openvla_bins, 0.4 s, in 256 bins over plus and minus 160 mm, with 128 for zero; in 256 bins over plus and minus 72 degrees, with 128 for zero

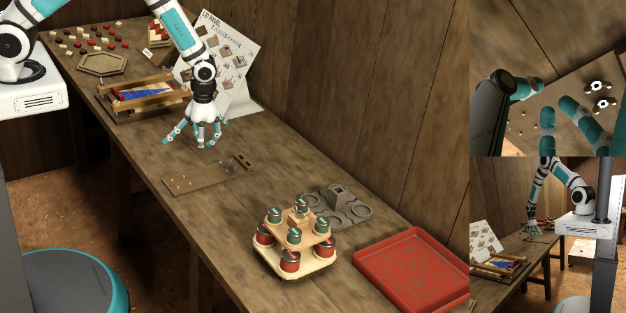R -102 -48 1740, -5 82 56, 56 49 -66, 26, tips 0 -21 146, 112 -36 129, 12 17 147, -12 17 147, -112 -36 130. Base. Camera 1827, 5 -83 -56

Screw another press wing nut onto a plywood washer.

175 162 92 128 132 130 42 128 128 128 128 128 128 128 128 128 128 128 128 128 128 128 128 128 128
